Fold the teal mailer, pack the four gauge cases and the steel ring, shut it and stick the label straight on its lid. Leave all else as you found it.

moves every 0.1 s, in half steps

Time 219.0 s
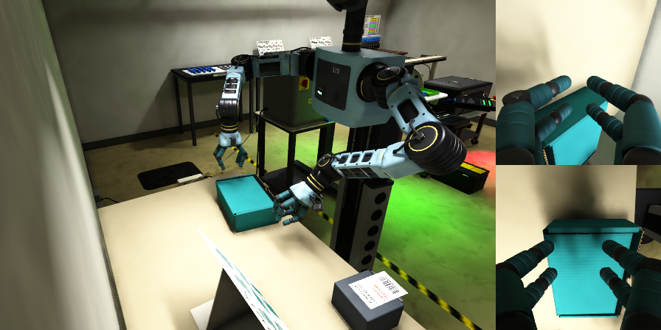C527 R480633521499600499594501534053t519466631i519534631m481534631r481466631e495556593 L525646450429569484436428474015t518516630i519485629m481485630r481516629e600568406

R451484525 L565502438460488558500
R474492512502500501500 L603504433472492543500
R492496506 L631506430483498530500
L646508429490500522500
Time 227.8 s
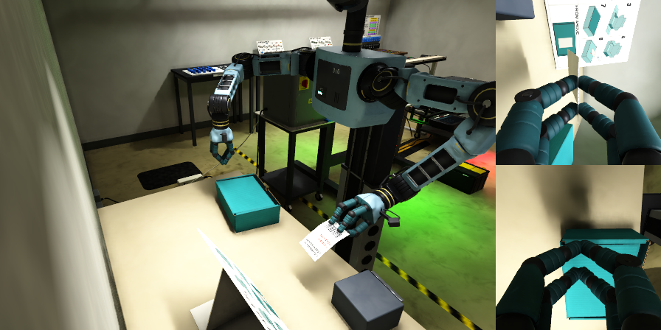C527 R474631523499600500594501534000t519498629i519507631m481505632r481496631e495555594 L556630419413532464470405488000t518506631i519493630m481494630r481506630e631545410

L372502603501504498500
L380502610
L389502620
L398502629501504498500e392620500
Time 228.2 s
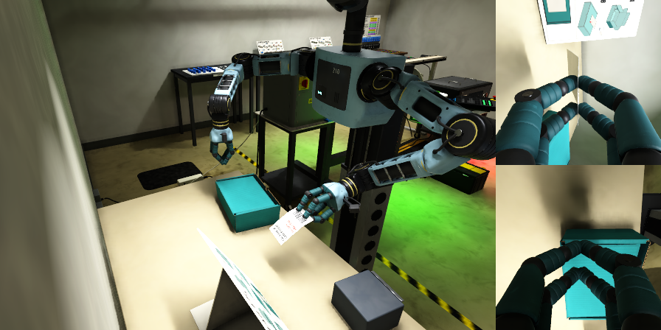C527 R474631523499600500594501534000t519498629i519507631m481505632r481496631e495555594 L539630434412533465469406489000t518506631i519493630m481494630r481506630e620561407

L407500635
L415500642
L423500644501502498500
L428498648501502498500
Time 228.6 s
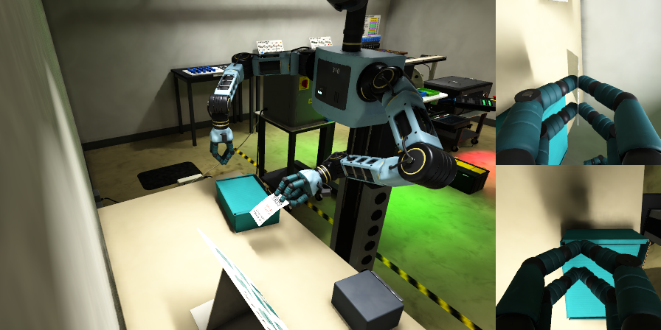C527 R474631523499600500594501534000t519498629i519507631m481505632r481496631e495555594 L523631457412534466468406489000t518506631i519493630m481494630r481506630e602581410

L430498649e379604582
L432498650501504498500e383594596
L432498650e389582609
L432498650e398570619
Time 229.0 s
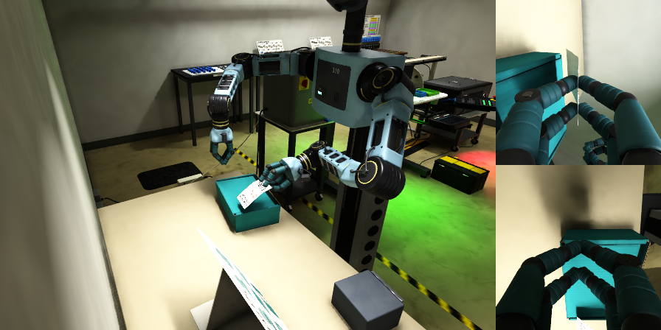C527 R474631524499600500594501534000t519498629i519507631m481505632r481496631e495555594 L512631480412534467468406489000t518506631i519493630m481494630r481506630e583597424

L432496650
L437502639503502499500
L449520613
L465530581503504499500
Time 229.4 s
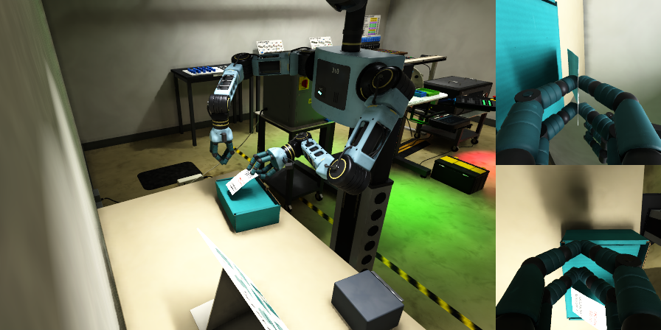C527 R474631524499600500594501534000t519498629i519507631m481505632r481496631e495555594 L503632499412535467467406489000t518506631i519493630m481494630r481506630e571605444

L482526545
L493516519
hold
L502502501
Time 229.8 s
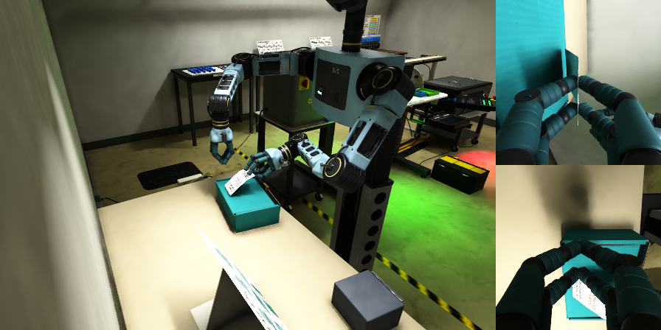C527 R474631524499600500594501534000t519498629i519507631m481505632r481496631e495555594 L501635505412535468467406489000t518506631i519493630m481494630r481506630e569607449

hold
hold
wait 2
L503500497
hold
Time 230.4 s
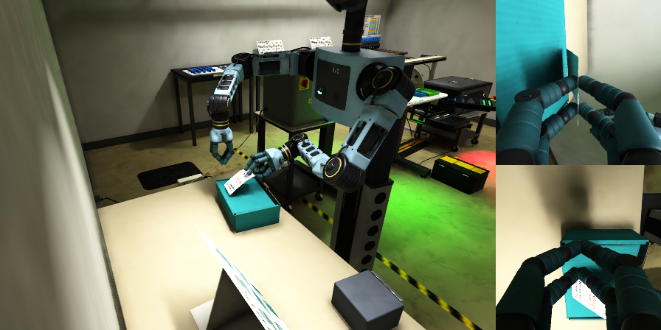C527 R474631524499600500594501534000t519498629i519507631m481505632r481496631e495555594 L501635505412535469466406489000t518506631i519493630m481494630r481506630e569607449

L503500497
hold
hold
R518506468 L503508499
R534512436 L504516499
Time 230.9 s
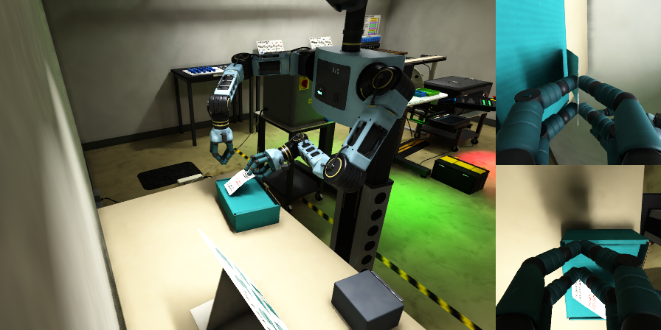C527 R474631523499600500594501534000t519498629i519507631m481505632r481496631e495555594 L501635505412535469467406489000t518506631i519493630m481494630r481506630e569607449

R548518409 L506524500503500492500
R553520398 L511528500505500485500
R555522401 L515530501507500479500
R552526408e509520414 L516532504508500477500
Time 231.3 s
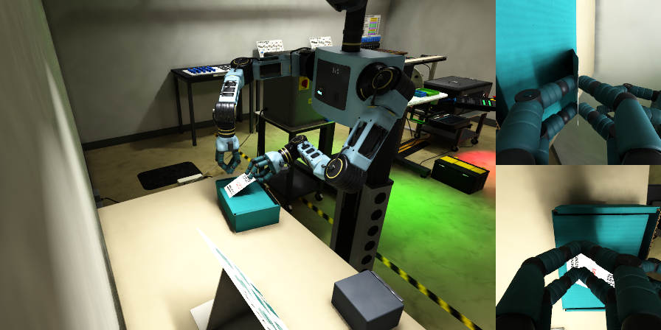C527 R481634508499600500594500534000t519498629i519507631m481505632r481496631e495559581 L502640505414541469461409487000t518506631i519493630m481494630r481506630e570607449

R543538433e511520434 L515534505509500476500
R534546457 L513534505508500477500
R524554479 L509526503506500483500
R517554493
